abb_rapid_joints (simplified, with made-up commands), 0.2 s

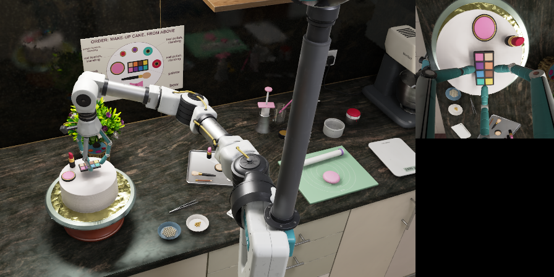R joints 81 70 -66 72 -98 104 -79, 529 -517 1197, 0 1 -100, -18 -98 -1, 44, tips 0 -29 199, 25 13 199, -24 14 199. Torso joints 534. Base. Camera 244 844 2395, -7 -78 -62, -100 5 5
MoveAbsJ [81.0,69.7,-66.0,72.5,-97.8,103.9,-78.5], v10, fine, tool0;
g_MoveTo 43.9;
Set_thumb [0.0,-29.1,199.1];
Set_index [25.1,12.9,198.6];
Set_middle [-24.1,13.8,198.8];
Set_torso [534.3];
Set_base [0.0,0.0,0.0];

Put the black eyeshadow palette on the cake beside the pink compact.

MoveAbsJ [81.7,69.5,-67.1,72.6,-97.9,103.5,-78.6], v30, fine, tool0;
g_MoveTo 29.2;
Set_thumb [0.0,-25.7,198.5];
Set_index [21.1,10.9,198.6];
Set_middle [-22.1,10.8,198.8];
Set_torso [533.0];
Set_base [0.0,0.1,0.0];
